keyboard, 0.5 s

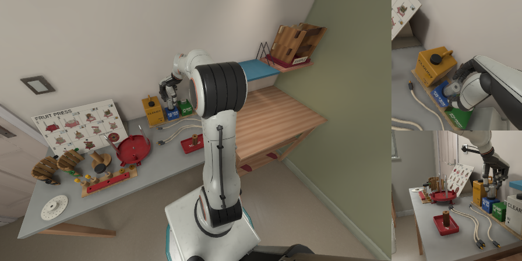R -167 516 702, 1 100 0, -72 1 69, 56, tips 21 28 177, 34 105 178, 9 105 178, -14 57 94, -31 55 85. Camera 666, 0 76 65, 100 0 0

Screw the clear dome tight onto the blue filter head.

> q23 x14 thumb 0 7 0 index -1 -9 0 middle 0 -8 0
